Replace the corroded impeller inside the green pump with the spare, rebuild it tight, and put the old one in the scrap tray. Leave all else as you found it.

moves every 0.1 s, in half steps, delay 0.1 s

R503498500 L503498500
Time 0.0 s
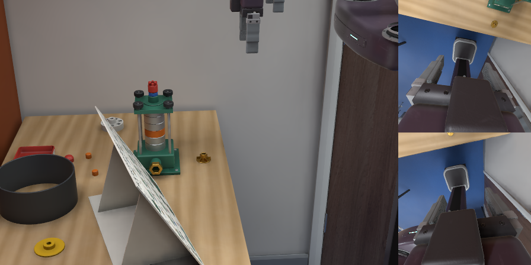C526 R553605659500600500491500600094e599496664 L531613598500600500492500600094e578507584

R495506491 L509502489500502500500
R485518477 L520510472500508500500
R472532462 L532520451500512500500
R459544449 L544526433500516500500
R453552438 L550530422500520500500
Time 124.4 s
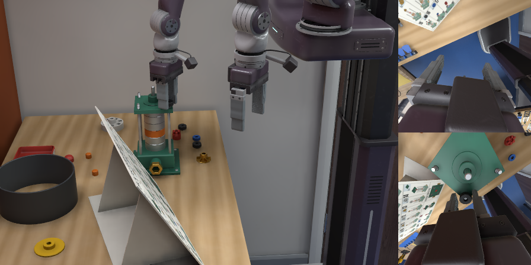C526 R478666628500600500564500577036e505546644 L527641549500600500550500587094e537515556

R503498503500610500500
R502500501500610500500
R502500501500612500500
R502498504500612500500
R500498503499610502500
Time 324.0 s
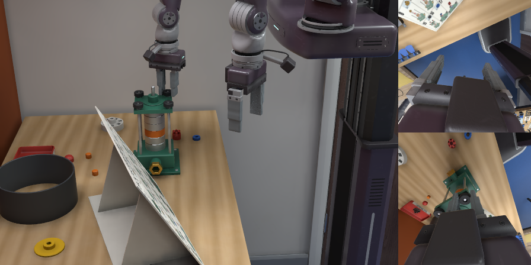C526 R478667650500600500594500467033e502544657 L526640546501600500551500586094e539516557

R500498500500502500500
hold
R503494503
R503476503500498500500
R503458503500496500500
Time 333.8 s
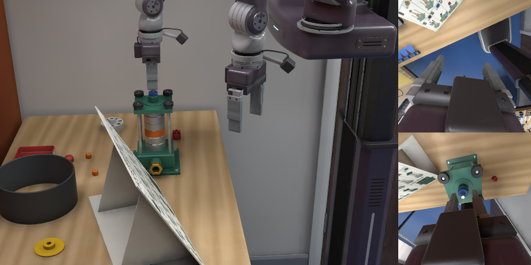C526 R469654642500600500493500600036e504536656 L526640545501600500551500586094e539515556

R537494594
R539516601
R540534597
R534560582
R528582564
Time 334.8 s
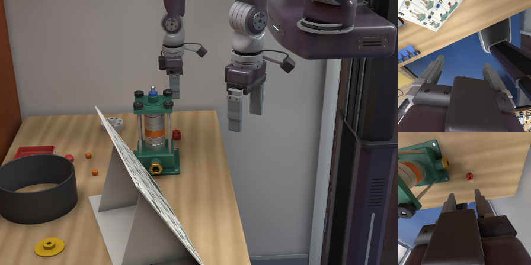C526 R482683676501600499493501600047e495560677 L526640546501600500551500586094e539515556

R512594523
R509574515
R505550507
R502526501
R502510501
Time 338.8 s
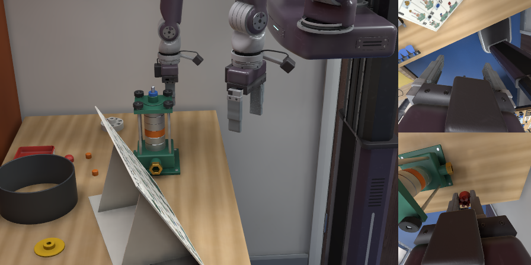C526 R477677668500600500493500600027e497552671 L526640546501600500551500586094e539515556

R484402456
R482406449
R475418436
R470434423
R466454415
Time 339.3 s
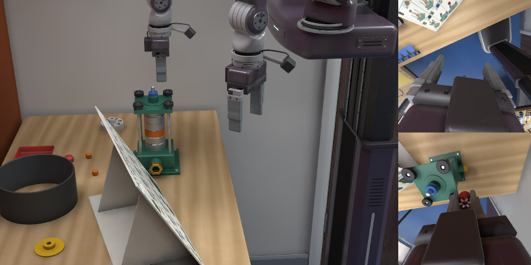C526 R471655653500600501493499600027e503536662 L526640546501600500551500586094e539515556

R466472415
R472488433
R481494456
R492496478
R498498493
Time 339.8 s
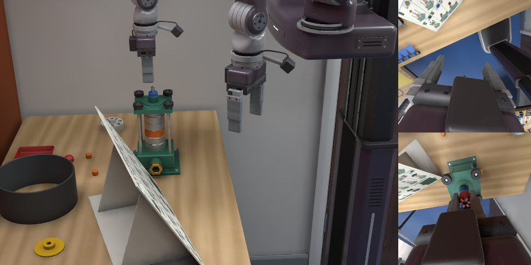C526 R464651638501600500493500600027e503538654 L526640545501600500551500586094e539515556

hold
R502498501
hold
hold
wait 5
R513504503
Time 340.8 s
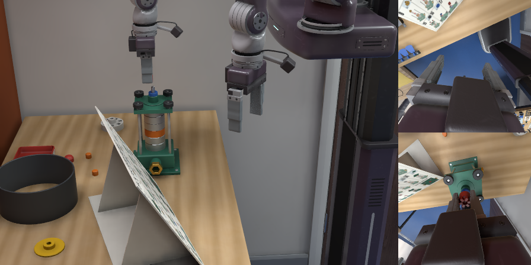C526 R464651638500600500493500600027e503538654 L526640546501600500551500586094e539515556

R523512503
R520514504
R510514503
R503514503
R500516503
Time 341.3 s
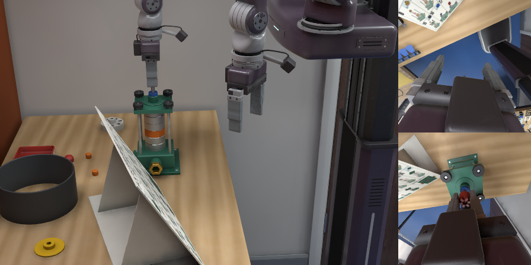C526 R467655638500600500493500600027e503540653 L526640546501600500551500586094e539515556

R502516501
R502518501
R502520501
R502520501
R502520501
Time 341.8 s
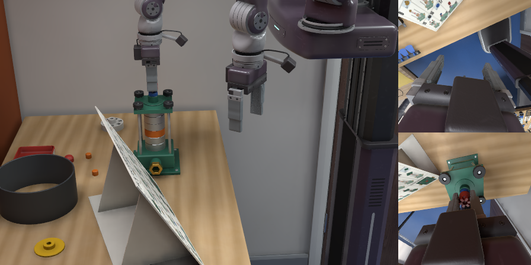C526 R467658638500600500493500600027e502542652 L526640546500600500551500586094e539515556

hold
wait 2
R502506501
R502502501
R502498501
R502494501
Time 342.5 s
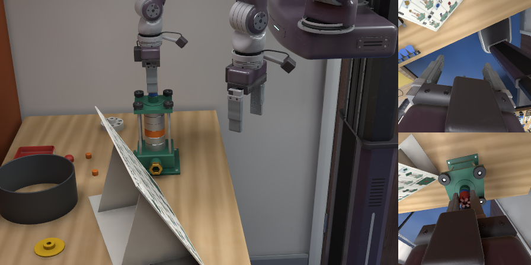C526 R467659638500600500493500600027e502542652 L526640546501600500551500586094e539515556

hold
hold
R502494501499500502511
hold
hold
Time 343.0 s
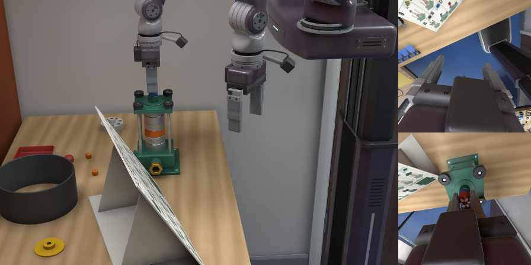C526 R467658638500600500493500600038e503542653 L526640546501600500551500586094e539515556

hold
R502496501
R502476501
R503452505
R510438513500494500500
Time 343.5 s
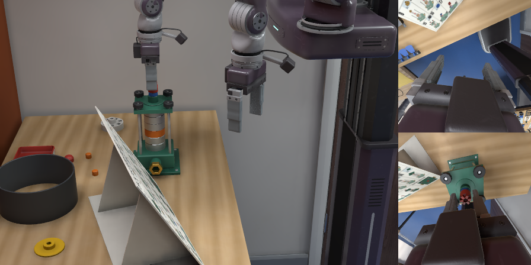C526 R467653638500600500493500600038e504538653 L526640546501600500551500586094e539515556

R517436524500488500500
R532456547501484498500
R544478569501480498540
R553492587500480500540
R557496595500480500540
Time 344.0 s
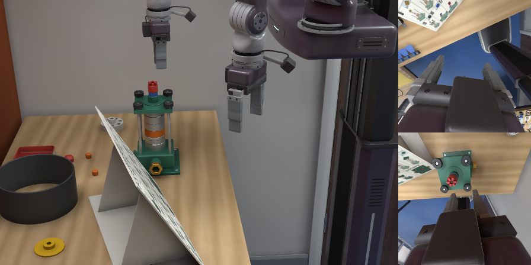C526 R476643651500600499479501598038e510526662 L526640546501600500551500586094e539515556

R560498598501478498540
R559498595501478498540
R559496595503480500540
R559496595503480500529
R561498593503478500500
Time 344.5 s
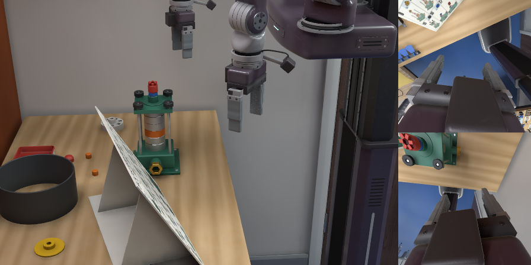C526 R491643676500600499460501592094e516519677 L526640546501600500551500586094e539515556

R561498596501478498500
R560496598501480498500
R561496596503480500500
R559496592503480500500
R557498585503480500500
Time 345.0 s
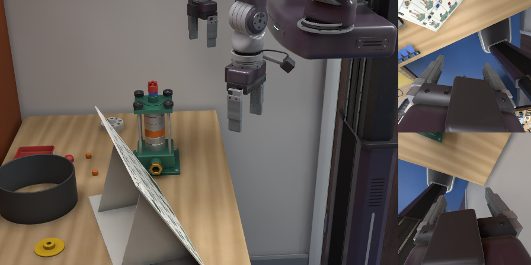C526 R506642700500600499443501582094e523516695 L526640546501600500551500586094e539515556

R544498567503486500500
R529498547503490500500
R517498524
R508500509
R505500504501500498500
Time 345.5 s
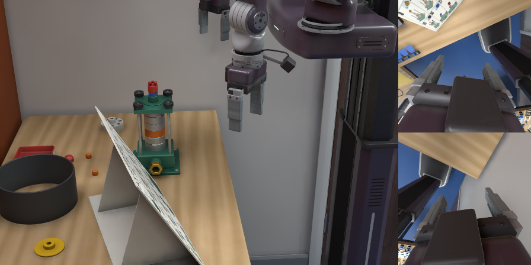C526 R513641710499600500437500577094e528516702 L526640546501600500551500586094e539515556

hold
hold
hold
hold
hold
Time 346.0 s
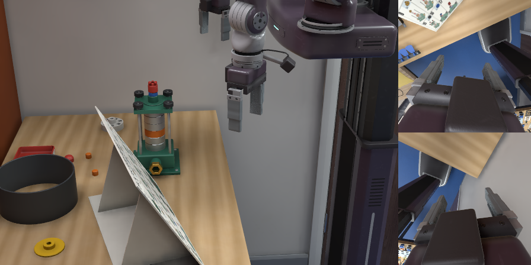C526 R513642710500600500437500577094e528516702 L526640546501600500551500586094e539515556

hold
hold
hold
hold
hold
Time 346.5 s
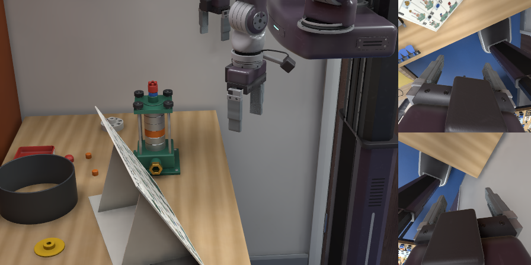C526 R513642710500600500437500577094e527516702 L526640546501600500551500586094e539515556

hold
hold
hold
hold
hold
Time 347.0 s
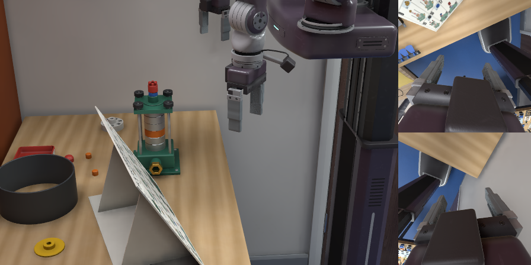C526 R513642710500600500437500577094e527516702 L526640546501600500551500586094e539515556

done
